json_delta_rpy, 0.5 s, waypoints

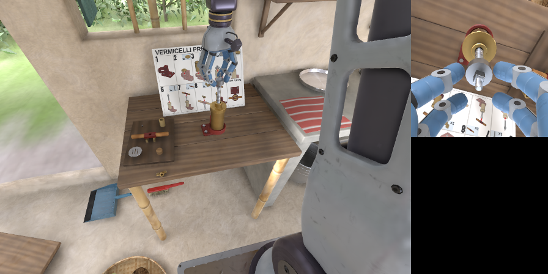R 826 22 285, 1 0 -100, -32 95 0, 28, tips 18 -22 146, 18 22 147, -18 21 147, -18 -22 147. Camera 309 173 568, 68 -15 -72, -21 -98 0

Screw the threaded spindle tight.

{"arm": {"position": {"x": -12.0, "y": 11.1, "z": -0.4}, "rotation": {"roll": -0.5, "pitch": 0.3, "yaw": 55.7}, "thumb": {"thumb_x": -0.1, "thumb_y": -0.1, "thumb_z": 0.1}, "index": {"index_x": 0.0, "index_y": -0.3, "index_z": -0.1}, "middle": {"middle_x": 0.0, "middle_y": -0.4, "middle_z": -0.4}, "ring": {"ring_x": 0.0, "ring_y": 0.1, "ring_z": -0.2}}}
